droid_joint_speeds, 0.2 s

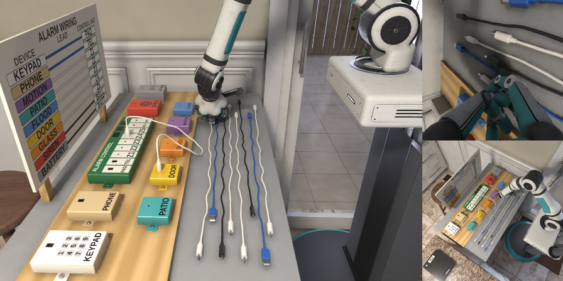R joints 5 46 113 -70 41 4, 519 -197 853, 0 -62 -79, 59 63 -50, 16, tips 0 32 89, 7 -3 143, -1 -7 126, -6 6 144, 17 5 105. Torso joints 734. Base. Camera 472 915 1377, 4 -87 -49, -100 -4 -1

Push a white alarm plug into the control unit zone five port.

[0.00, 0.00, 0.00, 0.00, 0.00, 0.00, 0.90, 0.000, 0.000, 0.000, 0.000, 0.000, 0.000, 0.000, 0.000, 0.000, -0.002, 0.002, 0.005, 0.000, 0.000, 0.000, 0.000, 0.000, 0.000, 0.00]
